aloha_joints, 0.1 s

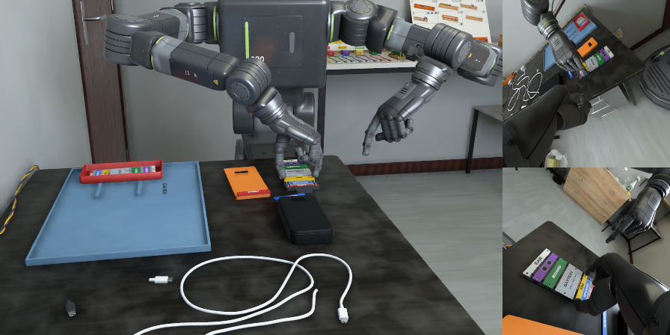R joints 100 18 -102 86 115 -47 -42, 482 65 774, 0 0 -100, -15 99 0, 34, tips 15 13 124, 15 80 125, 6 43 74, -10 40 66, -22 40 59. L joints 65 62 -47 107 95 -80 -35, 464 265 822, -3 11 -99, -29 95 11, 0, tips 33 -77 94, 28 -109 121, 6 -41 64, -10 -37 59, -22 -37 55. Torso joints 170. Base. Camera 1502 32 1161, -94 -6 -35, -6 100 -1
[1.138, 1.088, -0.813, 1.868, 1.660, -1.393, -0.615, 0.00, 0.033, -0.077, 0.094, 0.028, -0.109, 0.121, 0.006, -0.041, 0.064, -0.010, -0.037, 0.059, -0.022, -0.037, 0.055, 1.750, 0.310, -1.782, 1.496, 2.008, -0.827, -0.741, 0.36, 0.015, 0.013, 0.124, 0.015, 0.080, 0.125, 0.006, 0.043, 0.074, -0.010, 0.040, 0.066, -0.022, 0.040, 0.059, 0.170, 0.000, 0.000, 0.000]

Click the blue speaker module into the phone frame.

[1.138, 1.088, -0.813, 1.868, 1.660, -1.392, -0.616, 0.00, 0.033, -0.078, 0.094, 0.028, -0.109, 0.121, 0.006, -0.040, 0.065, -0.010, -0.037, 0.059, -0.022, -0.038, 0.055, 1.752, 0.307, -1.773, 1.484, 2.018, -0.845, -0.756, 0.35, 0.015, 0.013, 0.124, 0.014, 0.081, 0.125, 0.006, 0.043, 0.074, -0.010, 0.040, 0.066, -0.021, 0.039, 0.060, 0.170, 0.000, 0.000, 0.000]
